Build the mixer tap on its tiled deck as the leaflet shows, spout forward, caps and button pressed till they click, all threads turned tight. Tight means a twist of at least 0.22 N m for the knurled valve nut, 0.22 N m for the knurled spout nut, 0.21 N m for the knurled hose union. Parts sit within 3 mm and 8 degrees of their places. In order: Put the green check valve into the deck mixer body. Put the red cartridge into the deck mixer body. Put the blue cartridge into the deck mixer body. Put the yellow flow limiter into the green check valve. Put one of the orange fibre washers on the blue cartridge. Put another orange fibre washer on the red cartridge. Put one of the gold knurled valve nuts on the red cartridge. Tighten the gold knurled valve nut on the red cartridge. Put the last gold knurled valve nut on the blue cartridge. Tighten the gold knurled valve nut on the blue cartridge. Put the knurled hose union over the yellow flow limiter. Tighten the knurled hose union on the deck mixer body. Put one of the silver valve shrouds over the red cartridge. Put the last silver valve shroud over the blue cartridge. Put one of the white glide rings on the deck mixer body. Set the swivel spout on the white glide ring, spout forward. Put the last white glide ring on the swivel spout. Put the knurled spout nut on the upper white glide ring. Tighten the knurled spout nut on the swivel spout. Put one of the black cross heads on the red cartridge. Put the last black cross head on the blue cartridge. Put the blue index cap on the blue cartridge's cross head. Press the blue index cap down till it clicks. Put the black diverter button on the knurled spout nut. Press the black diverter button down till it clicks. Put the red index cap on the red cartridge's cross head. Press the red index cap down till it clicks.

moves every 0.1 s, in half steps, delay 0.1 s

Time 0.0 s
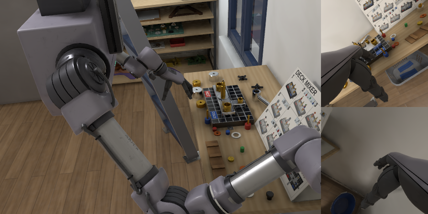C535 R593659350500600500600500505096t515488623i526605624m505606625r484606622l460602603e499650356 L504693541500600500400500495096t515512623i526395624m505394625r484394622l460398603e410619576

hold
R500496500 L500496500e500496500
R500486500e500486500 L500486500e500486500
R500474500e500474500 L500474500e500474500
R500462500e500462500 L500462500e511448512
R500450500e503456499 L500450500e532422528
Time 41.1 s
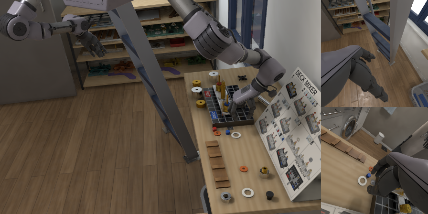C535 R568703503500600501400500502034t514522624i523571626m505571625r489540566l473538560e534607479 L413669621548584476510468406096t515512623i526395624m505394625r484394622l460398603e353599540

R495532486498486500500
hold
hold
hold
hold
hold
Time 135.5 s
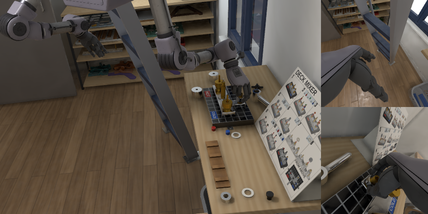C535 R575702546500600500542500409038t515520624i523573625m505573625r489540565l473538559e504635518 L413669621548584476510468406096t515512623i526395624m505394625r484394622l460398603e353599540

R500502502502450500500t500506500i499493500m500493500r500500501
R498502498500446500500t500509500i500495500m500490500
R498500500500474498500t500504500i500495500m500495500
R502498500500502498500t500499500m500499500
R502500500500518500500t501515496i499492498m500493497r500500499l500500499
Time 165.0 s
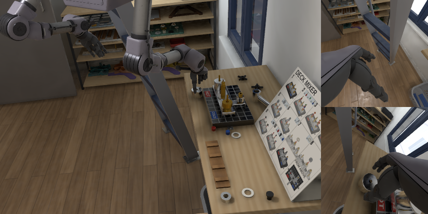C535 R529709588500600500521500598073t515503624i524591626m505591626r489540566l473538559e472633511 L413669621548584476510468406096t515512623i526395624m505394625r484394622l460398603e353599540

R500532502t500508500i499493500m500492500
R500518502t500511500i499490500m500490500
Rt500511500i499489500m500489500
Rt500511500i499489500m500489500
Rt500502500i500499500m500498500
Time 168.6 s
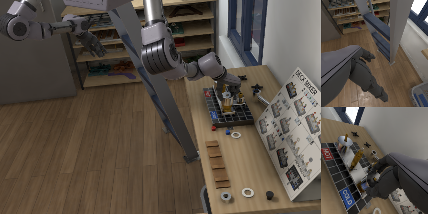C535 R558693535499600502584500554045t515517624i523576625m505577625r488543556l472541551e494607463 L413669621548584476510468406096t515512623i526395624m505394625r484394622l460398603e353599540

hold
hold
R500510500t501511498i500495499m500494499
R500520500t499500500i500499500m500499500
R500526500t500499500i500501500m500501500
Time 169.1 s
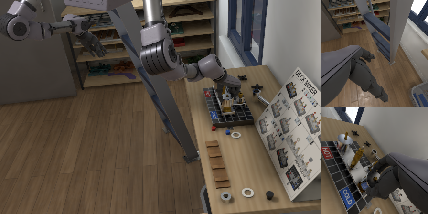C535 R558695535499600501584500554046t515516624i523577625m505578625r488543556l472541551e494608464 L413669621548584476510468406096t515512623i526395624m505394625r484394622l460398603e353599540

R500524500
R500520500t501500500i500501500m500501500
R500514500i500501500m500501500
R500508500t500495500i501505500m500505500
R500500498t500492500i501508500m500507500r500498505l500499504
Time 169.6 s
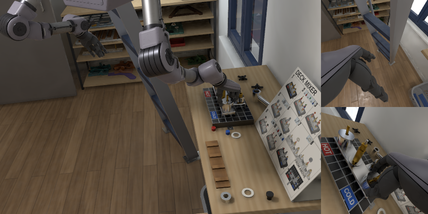C535 R558700535499600502584500554050t515514624i523578625m505580625r488543556l472541551e492612467 L413669621548584476510468406096t515512623i526395624m505394625r484394622l460398603e353599540

R500478498500504500500t500493500r500499505
R499460490500508500500t500497500m500503500r500500507l500499504
R499462460500518500500i500501500r500499506l500499504
R498474430500528500500l500499504
R497494418500532500500r500499503l500499504
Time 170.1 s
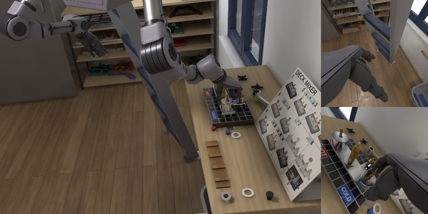C535 R558693527499600502590500543064t515507624i524586626m505586625r489540565l473539557e495603459 L413669621548584476509467406096t515512623i526395624m505394625r484394622l460398603e353599540

R497512420500536500500l500499503
R498522426498538500500r500500501
R498524428498536500500
R500526430500536500500
R500528428500536500500
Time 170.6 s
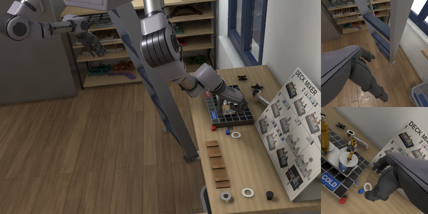C535 R558698507500600501599500512064t515507624i524586626m505586625r489540566l473538560e496597455 L413669621548584476510467406096t515512623i526395624m505394625r484394622l460398603e353599540

R498528428498536500500
R498528426498538500500
R497528424498536500500
R497526424498532500500
R498522434498524500500
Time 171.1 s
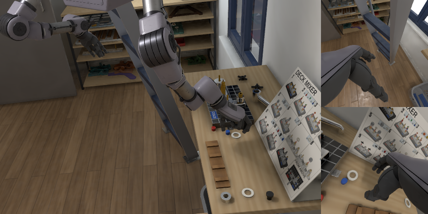C535 R558704490500600501598500482064t515507624i524586626m505586625r489540566l473538560e494597455 L413669621548584476510468406096t515512623i526395624m505394625r484394622l460398603e353599540

R500514450500516500500
R500506472500508500500
R499502488
hold
hold
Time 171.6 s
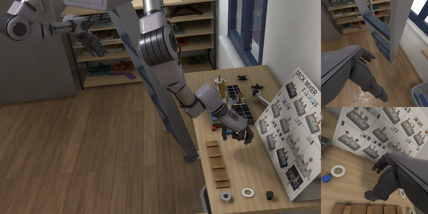C535 R558707481500600500596500473064t515507624i524586626m505586625r489540566l473538560e495596454 L413669621548584476510468406096t515512623i526395624m505394625r484394622l460398603e353599540

hold
Rt500498500i500503500m500495498
Rt500492501i501509501m500478490
Rt500485500i501515500m500464472
Rt500483499i501515499m500465460
Rm500479461
hold
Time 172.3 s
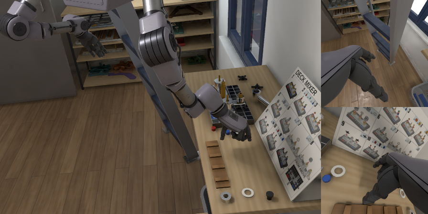C535 R558707481500600500596500473067t515493625i525601626m505551599r489540566l473538560e495596454 L413669621548584476510468406096t515512623i526395624m505394625r484394622l460398603e353599540

Rm500499490
Rm500500496
R500500496500502500500t501505501i500498500
R500504474500508500500t500508502i499495501
R500508450500518500500t500511502i499492501
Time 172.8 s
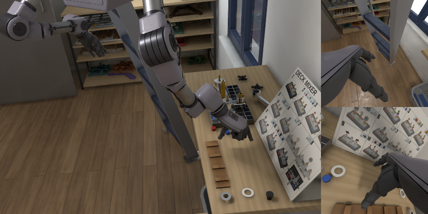C535 R558707480500600500596500471068t515490623i526603625m505544574r489540566l473538560e495596454 L413669621548584476510468406096t515512623i526395624m505394625r484394622l460398603e353599540

R500510426500528500500t500512501i499491501
R499510416500534500500i499490500
R499510414498538500500i499490495
R497508420498540500500t500501496i499490491
R497508422500540500500t500505492i500491488
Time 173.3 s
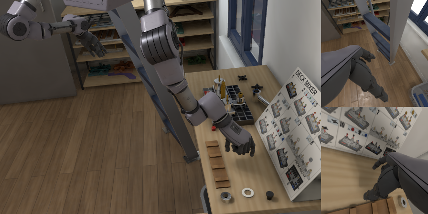C535 R558710460500600500584500446046t515504625i524587624m505544574r489540566l473538560e497594454 L413669621548584476510467406096t515512623i526395624m505394625r484394622l460398603e353599540

R497508422500540500500t500508488i500496493
R499510422498540500500t500509486i500496493
R499512424498538500500t500503493i500497495
R499516420498538500500t500502497i500499499
R499518420498536500500t500504500i500496498m500500499r500500499l500500499
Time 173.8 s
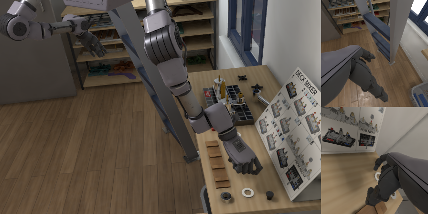C535 R558713439500600501559501420032t515514611i524578611m505544574r489540566l473538560e499597455 L413669621548584476510468406096t515512623i526395624m505394625r484394622l460398603e353599540

R498526434500528500500t500501498i500500499m500499500r500499500
R498530452500520500500t500502500i500497499r500500499
R498520478498510500500t500507497i499494498m500500497r500500498l500500498
R499508494498504500500t500500499i500501500m500501500r500500501l500500501
Rr500500501
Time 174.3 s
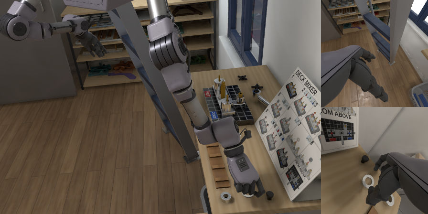C535 R558718427500600501543501410027t516517610i523575610m505543574r489540565l473538559e501603460 L413669621548584476510468406096t515512623i526395624m505394625r484394622l460398603e353599540

Rm500500502
hold
R500504504t500499500
R501510506
R500514504
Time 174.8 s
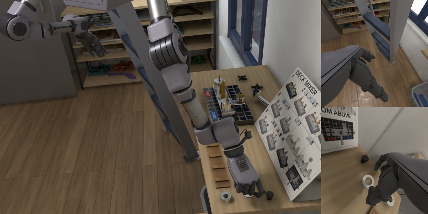C535 R558719427500600500542500409030t515516609i524577610m505544574r489540566l473538560e501604461 L413669621548584476510468406096t515512623i526395624m505394625r484394622l460398603e353599540

R500512500
R502512500
R500512500
R500512500
R500512500
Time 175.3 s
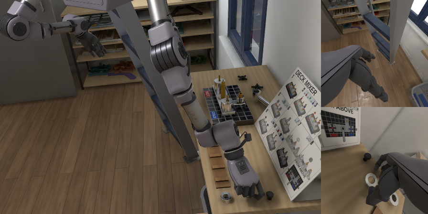C535 R558722427500600500543500410030t515516609i524577610m505544574r489540566l473538560e502609465 L413669621548584476510468406096t515512623i526395624m505394625r484394622l460398603e353599540

R500512500
R500514500
R500510500
hold
hold
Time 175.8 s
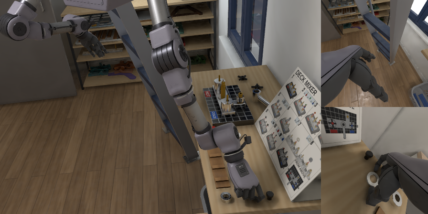C535 R558724427500600500543500410029t515516608i524576609m505544574r489540566l473538560e502611468 L413669621548584476510467406096t515512623i526395624m505394625r484394622l460398603e353598540

R498504502t500501500i500499501
Rt500505500i500496501
hold
Ri500496501
Rt500504500i500496500
Ri500496500
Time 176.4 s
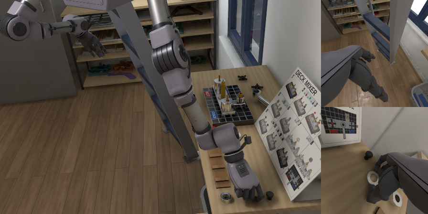C535 R558724427500600500543500410023t516520608i523573609m505544574r489540566l473538560e502611468 L413669621548584476510467406096t515512623i526395624m505394625r484394622l460398603e353599540

Rt500503500i500496500
R498502502t500499500i500499500l500500499
Rt501502500i500497500m500500497r500500497l500500497
Ri500497499
R498496502t501504499i500496499m500500497r500500497
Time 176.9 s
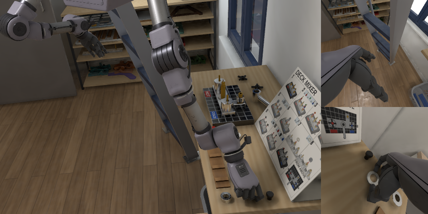C535 R558725427500600500543500410021t516521608i523571609m505544573r489540565l473538558e502611468 L413669621548584476510467406096t515512623i526395624m505394625r484394622l460398603e353599540

R500488504m500500497r500500497l500500498
R501470508t500504499m500500497r500500497l500500498
R502454518i500497500m500500497l500500498
R500446546500498500500m500500497r500500497l500500498
R501444578t500503500m500500497r500501498l500501498
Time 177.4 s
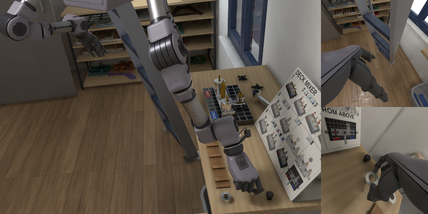C535 R558716432500600500543500410018t515523608i523569609m505544568r489540560l473538555e501601458 L413669621548584476510467406096t515512623i526395624m505394625r484394622l460398603e353599540

R500450596t500504500i500496499m500500497r500501498
R501454602502496500500m500501498r500501499l500501498
R501458606
R501462606500496502500i500496499r500501499l500501499
R503466606
